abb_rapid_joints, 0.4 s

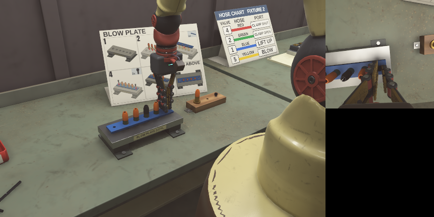R joints 31 19 43 85 -1 33 -6, 507 -293 948, 0 -1 -100, -41 -91 1, 9. Torso joints 337. Base. Camera 34 384 1392, 51 -71 -49, -81 -58 0
MoveAbsJ [31.4,19.0,42.7,84.6,-0.6,32.9,-6.4], vmax, fine, tool0;
g_MoveTo 8.8;
Set_torso [337.3];
Set_base [0.0,0.0,0.0];

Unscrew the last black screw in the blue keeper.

MoveAbsJ [31.4,19.2,42.5,84.9,-0.3,33.0,-62.1], vmax, fine, tool0;
g_MoveTo 0.0;
Set_base [0.0,0.1,0.0];
